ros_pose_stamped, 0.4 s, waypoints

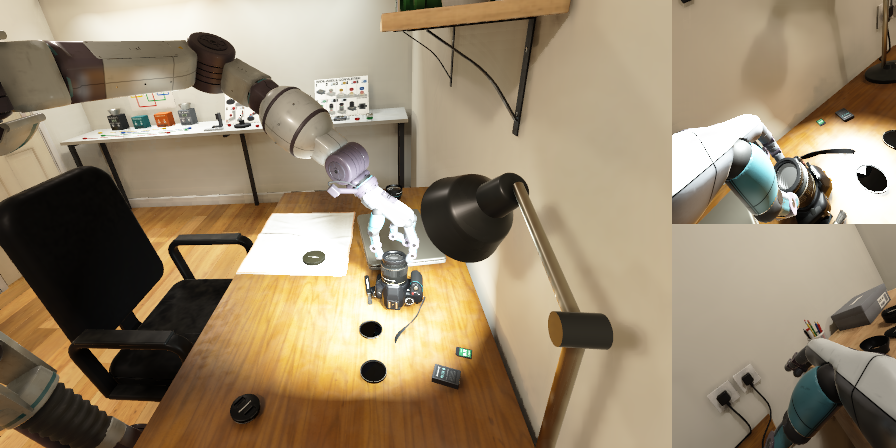R 460 -578 916, 88 32 -35, 39 -90 17, 119, tips 21 -14 152, 30 130 154, 6 130 155. L 765 239 864, -2 -10 -100, -87 48 -3, 33, tips 21 -21 153, 21 -95 155, 8 -55 78. Base. Camera 571 -462 1348, 7 88 -47, 99 -13 -9
right_pose: {position: {x: 0.4597, y: -0.5778, z: 0.9157}, orientation: {x: -0.793, y: -0.215, z: -0.568, w: 0.046}}
right_gripper: {position: 0.1190}
right_thumb: {thumb_x: 0.0213, thumb_y: -0.0136, thumb_z: 0.1519}
right_index: {index_x: 0.0299, index_y: 0.1296, index_z: 0.1536}
right_middle: {middle_x: 0.0057, middle_y: 0.1303, middle_z: 0.1545}
left_pose: {position: {x: 0.7651, y: 0.2390, z: 0.8644}, orientation: {x: 0.507, y: -0.861, z: 0.036, w: 0.034}}
left_gripper: {position: 0.0334}
left_thumb: {thumb_x: 0.0209, thumb_y: -0.0212, thumb_z: 0.1530}
left_index: {index_x: 0.0213, index_y: -0.0947, index_z: 0.1545}
left_middle: {middle_x: 0.0085, middle_y: -0.0554, middle_z: 0.0782}
base: {forward: 0.0000, left: 0.0000, turn_left: 0.000}

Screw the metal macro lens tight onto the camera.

right_pose: {position: {x: 0.4598, y: -0.5777, z: 0.9161}, orientation: {x: -0.793, y: -0.215, z: -0.568, w: 0.047}}
right_index: {index_x: 0.0300, index_y: 0.1295, index_z: 0.1536}
left_pose: {position: {x: 0.7653, y: 0.2376, z: 0.8642}, orientation: {x: 0.380, y: -0.924, z: 0.041, w: 0.031}}
left_gripper: {position: 0.0185}
left_thumb: {thumb_x: 0.0235, thumb_y: -0.0303, thumb_z: 0.1519}
left_index: {index_x: 0.0224, index_y: -0.0849, index_z: 0.1538}
left_middle: {middle_x: 0.0084, middle_y: -0.0554, middle_z: 0.0781}
base: {forward: -0.0001, left: -0.0001, turn_left: 0.000}
